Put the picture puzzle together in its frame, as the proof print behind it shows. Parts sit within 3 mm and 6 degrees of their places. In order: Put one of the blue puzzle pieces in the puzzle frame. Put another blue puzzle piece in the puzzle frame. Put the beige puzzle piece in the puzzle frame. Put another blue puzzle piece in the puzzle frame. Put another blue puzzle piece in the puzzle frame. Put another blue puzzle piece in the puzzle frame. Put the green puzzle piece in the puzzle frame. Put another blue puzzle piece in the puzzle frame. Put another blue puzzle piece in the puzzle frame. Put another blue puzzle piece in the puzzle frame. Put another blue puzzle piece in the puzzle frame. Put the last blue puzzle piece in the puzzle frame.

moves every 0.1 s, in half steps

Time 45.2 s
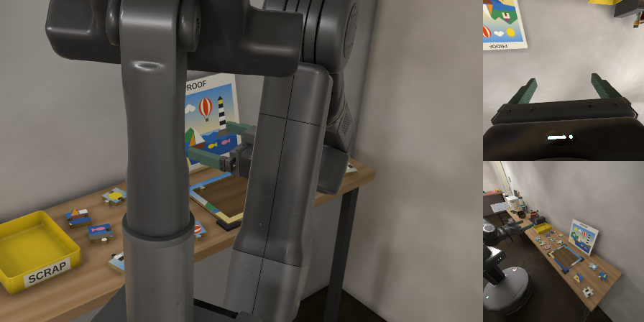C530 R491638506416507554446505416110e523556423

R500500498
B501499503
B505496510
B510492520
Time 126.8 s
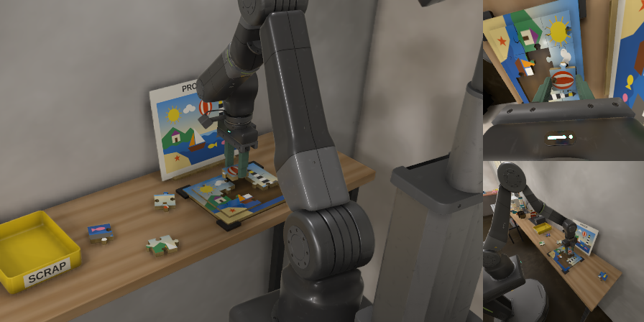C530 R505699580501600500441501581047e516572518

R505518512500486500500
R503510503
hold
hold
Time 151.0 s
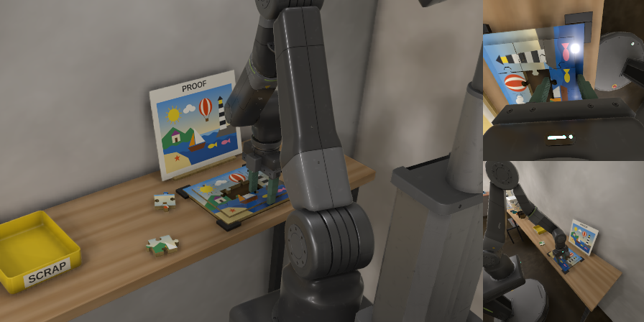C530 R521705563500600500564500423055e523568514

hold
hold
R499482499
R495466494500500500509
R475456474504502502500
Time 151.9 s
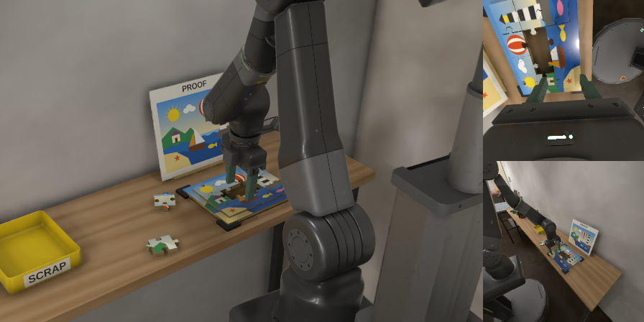C530 R505694549496599509559510420064e522559496

R420490424509508510500
R420496424501510507500
R418500423494510502500
R420504421489508499500
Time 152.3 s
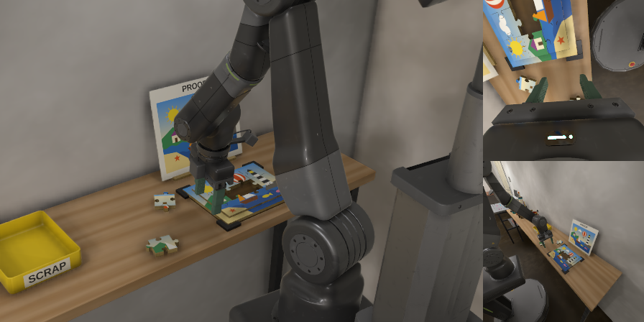C530 R488693533494599510553512416064e517557484

R423510422486508496500
R425516424486508493500
R431522428488508492500
R443528441492508494500
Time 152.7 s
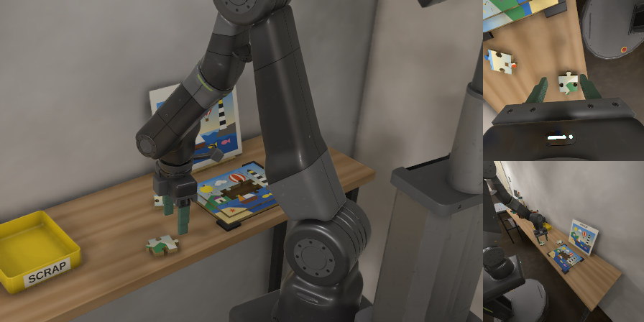C530 R472697517499600502548502413064e507559480

R457532458
R476528476497502500500
R489522488499502501500
R497512497
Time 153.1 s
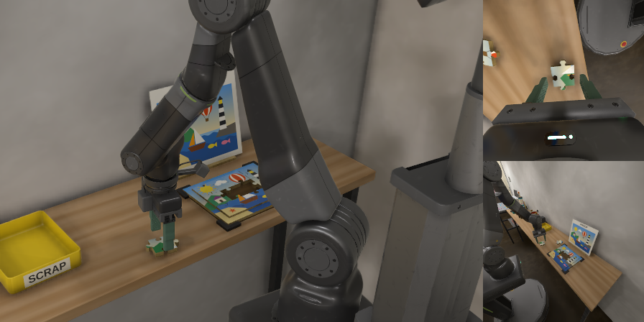C530 R467702512500600501547500412064e499563480

R501504499
hold
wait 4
R501500501
hold
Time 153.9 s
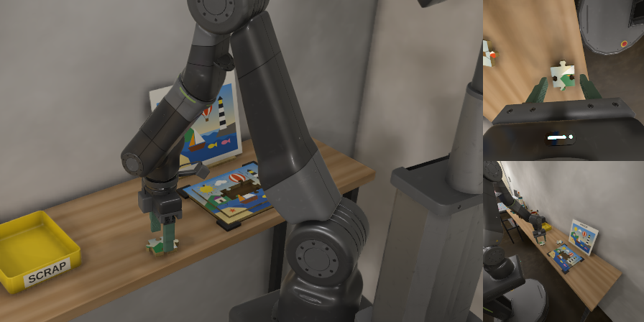C530 R467703512500600500547501412064e498563480

hold
hold
R503502500
R503506500
R501510501
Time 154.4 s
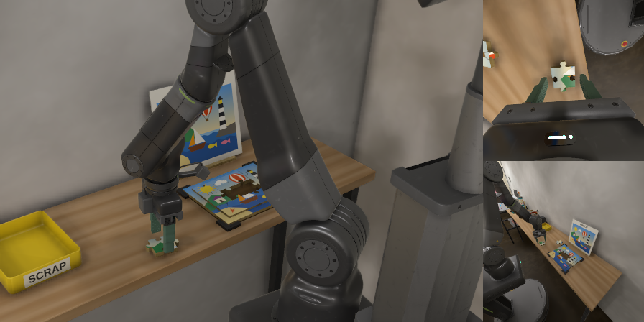C530 R467704512500600501547501412064e498563480

R501510501
R503508500
R501506499
R501504499
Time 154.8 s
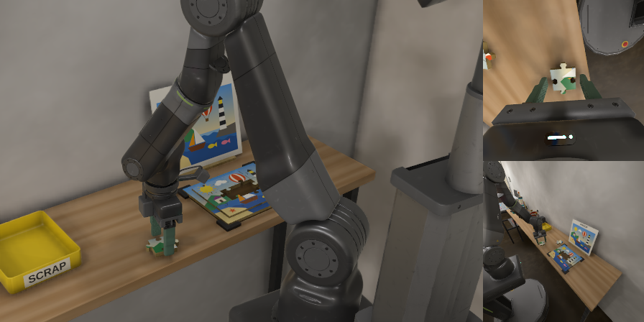C530 R467706512500600500547501412064e496564481

R500502500
hold
hold
R503500500500500500477
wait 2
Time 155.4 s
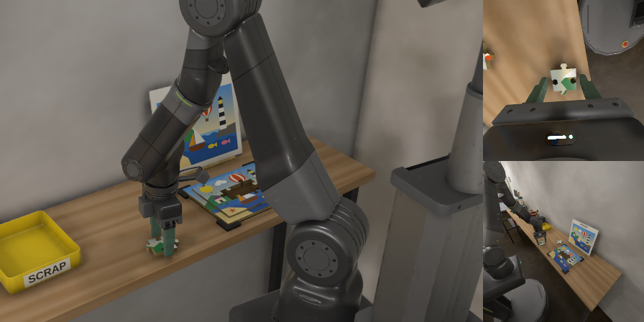C530 R467706513500600500547500412064e495565482

R501498499
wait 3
R501498499500500500493
hold
R503500500500500500504
R501500501
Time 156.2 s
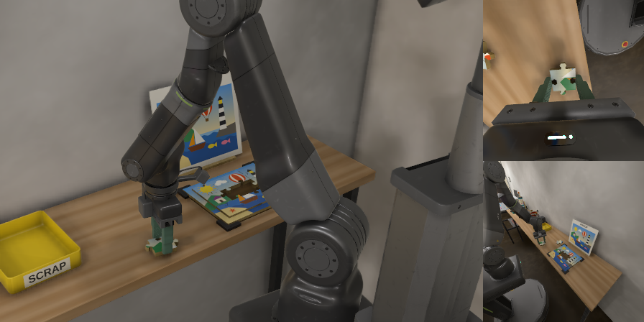C530 R467706512500600500547500412047e495565482

hold
hold
hold
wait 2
R503482500
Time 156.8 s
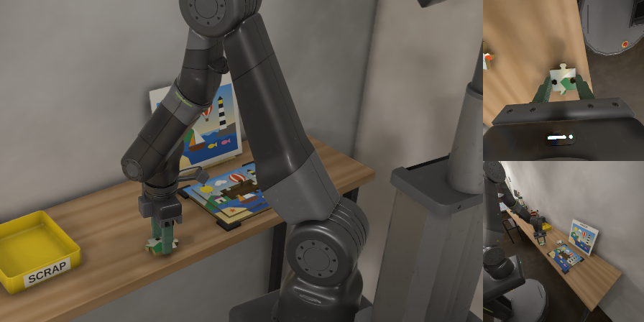C530 R467706513500600500547500412047e495565482

R508466506
R524456530501496501500
R539456556503492503500
R553462578505492506500
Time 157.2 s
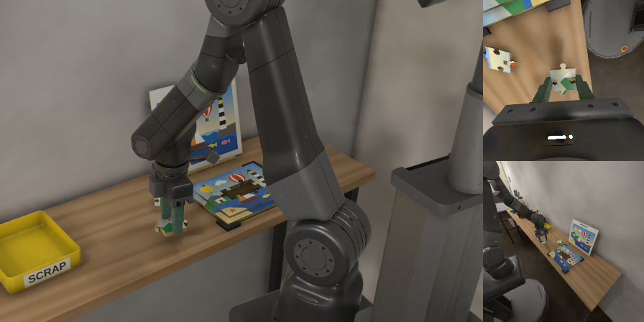C530 R473697521498600502550502413047e505561482

R561472587509490508500
R565484592512490505500
R565492592511490504500
R565498592506490498500
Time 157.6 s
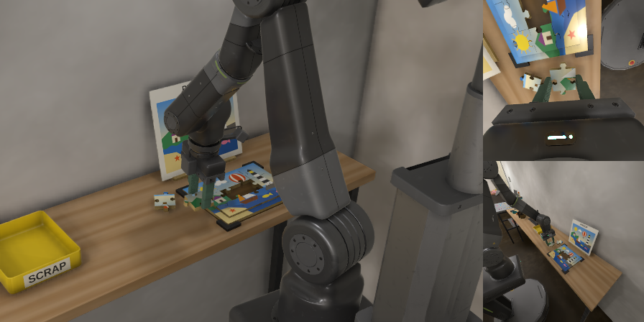C530 R487694541493599508556510418047e514559488

R567502591499490493500
R565510586492490491500
R561516582489490491500
R551524567492492494500
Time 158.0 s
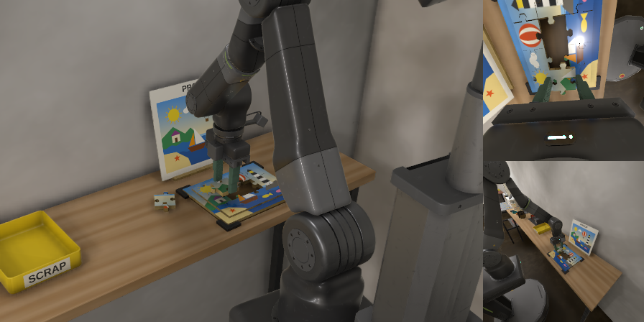C530 R500696559499600502562502422047e516563502

R538528549496494496500
R522526528499496499500
R511520512
R504512502
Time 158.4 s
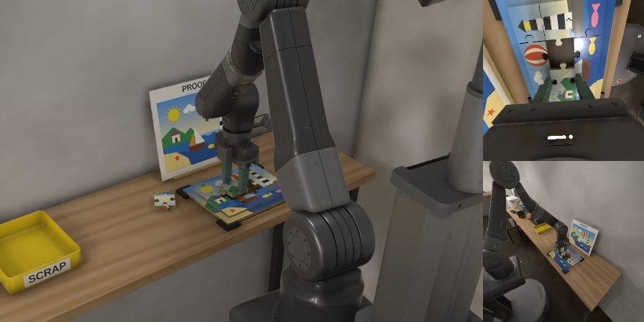C530 R504701565500600500564500423047e516568511

hold
hold
hold
hold
hold
R500498497
hold
R500498497
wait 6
R500500497
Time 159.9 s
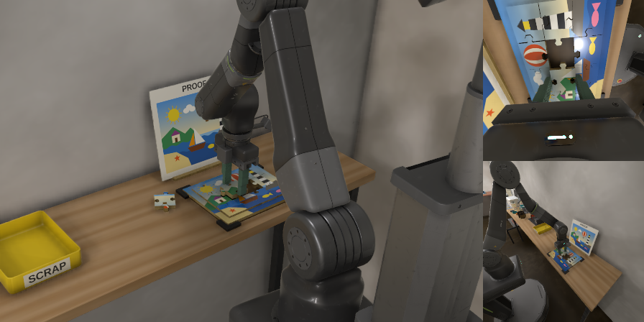C530 R504702565500600500564500423047e516568511

R501502499
R500504500
R500506500
R500506497
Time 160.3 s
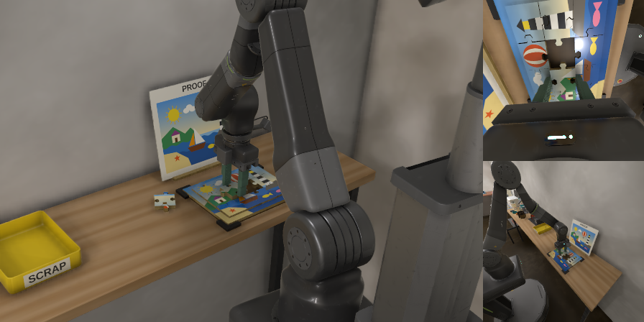C530 R504702565500600500564500423047e515569512

R500506497
R500506497
hold
R501500499
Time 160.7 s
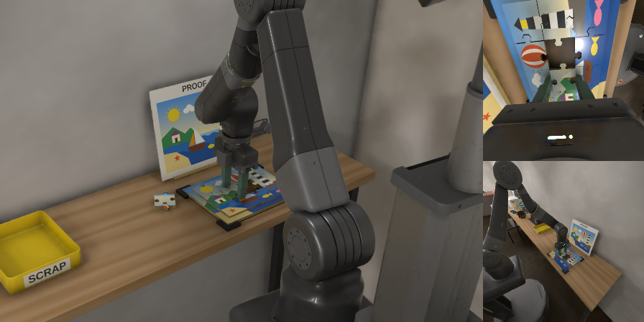C530 R504704565500600500564500423047e515569513

hold
hold
R500498497500500500510
R500498497500500500508
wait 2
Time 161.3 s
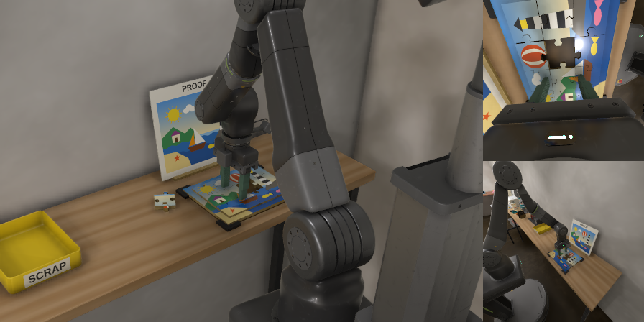C530 R504704565500600500564500423057e515569513

hold
hold
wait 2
R497484497501496499500
R488470495501490499509
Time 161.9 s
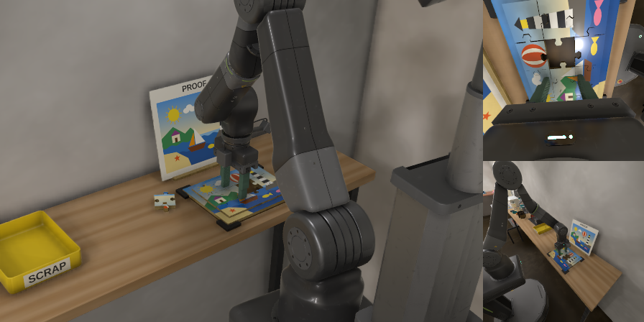C530 R504703565500600500565500424055e515569512

R458464489500470500500
R427466481500446500500
R404476476501430501500
R395488472501424501500
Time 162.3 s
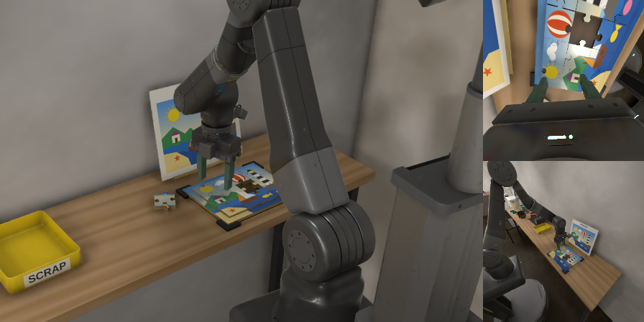C530 R490696561500600501588501452064e511567505

R397500471500424500500
R403508471499428499500
R419518478497440500500
R440524484499454501500
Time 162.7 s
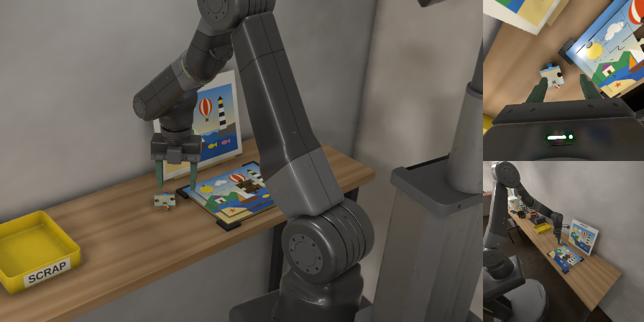C530 R469698556500600500600500503064e500570503

R464524489499472501500
R483520493500488500500
R496512498501496501500
hold
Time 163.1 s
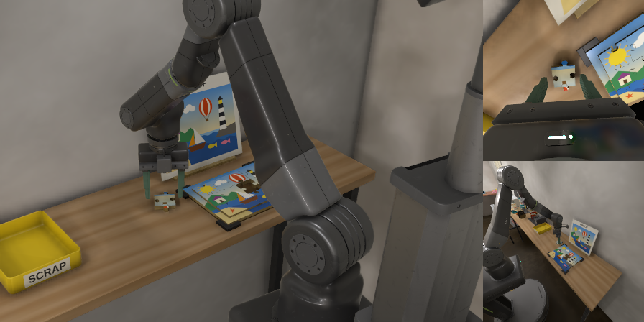C530 R463703554500600500599500516064e495573504

hold
hold
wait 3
R503498500
hold
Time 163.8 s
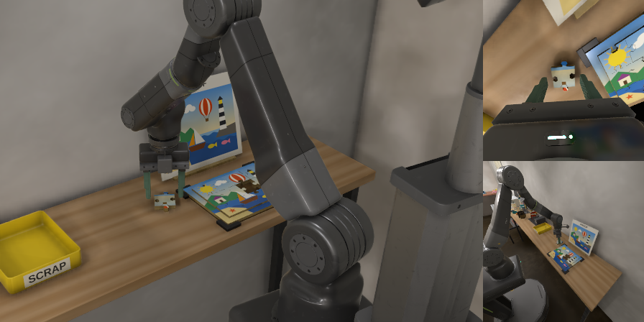C530 R464703555500600500599500516064e495573504

hold
hold
R501502499
R503506497
R503510497
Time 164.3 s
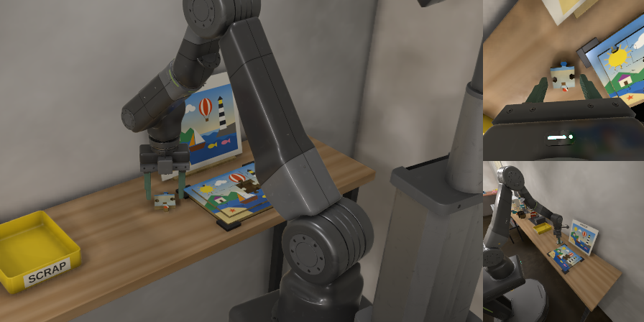C530 R464703555500600500599500516064e495573504

R501510499
R500508500
R500506500
R501504499
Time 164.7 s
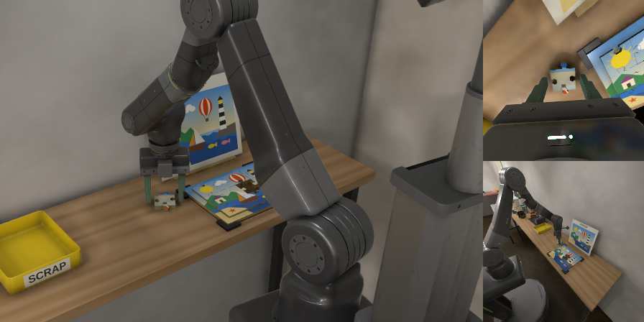C530 R464706555500600500599500516064e494575505

hold
R501500499499500499500
R501500499499500499477
hold
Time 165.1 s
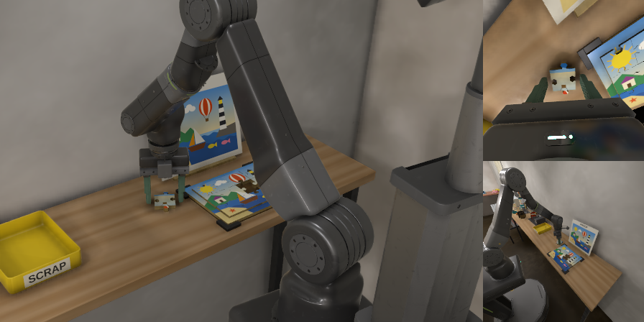C530 R464706555501600500599500516064e494575505

hold
hold
hold
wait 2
R501498499501500501493
